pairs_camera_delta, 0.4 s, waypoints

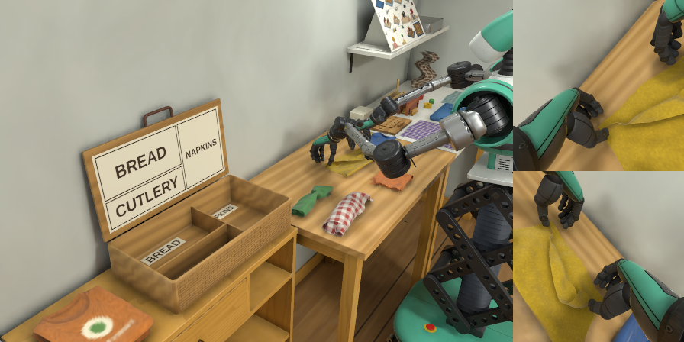R 433 -102 2083, -1 88 47, -93 -18 32, 31, tips 15 24 124, 21 69 126, 4 69 125, -12 70 121, -27 72 109. L 280 -43 1981, 1 89 46, 58 37 -72, 31, tips 15 -24 124, 21 -70 126, 4 -70 125, -12 -69 122, -28 -72 109. Base. Camera 1712, 0 -89 -46

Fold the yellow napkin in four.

R: position x=-20 y=-11 z=+19 rotation rx=-0.1 ry=+1.4 rz=+0.9 grip=-1 thumb thumb_x=+0 thumb_y=+0 thumb_z=+0 index index_x=+0 index_y=+0 index_z=+0 middle middle_x=+0 middle_y=+0 middle_z=+0 ring ring_x=+0 ring_y=+0 ring_z=+0 little little_x=+0 little_y=+0 little_z=+0 | L: position x=-5 y=-7 z=+5 rotation rx=+0.1 ry=+0.0 rz=+0.1 grip=-1 thumb thumb_x=+0 thumb_y=+0 thumb_z=+0 index index_x=+0 index_y=+0 index_z=+0 middle middle_x=+0 middle_y=+0 middle_z=+0 ring ring_x=+0 ring_y=+0 ring_z=+0 little little_x=+0 little_y=+0 little_z=+0 | base forward=+0 left=+0 turn_left=+0.0
